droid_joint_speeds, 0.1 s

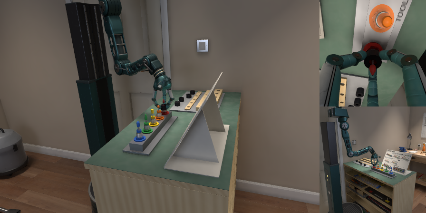R joints 23 4 105 6 -69 171, 440 -137 947, 0 0 -100, -97 23 0, 29, tips 0 -23 152, 20 12 152, -20 12 152. Torso joints 831. Base. Camera 905 -1141 1332, -41 85 -33, 91 42 -7

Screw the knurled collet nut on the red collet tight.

[0.01, 0.00, 0.02, 0.01, -0.02, -0.01, 0.80, 0.000, 0.000, 0.000, 0.015, 0.003, -0.008, 0.000, 0.000, 0.000, 0.000, 0.000, 0.000, 0.00]
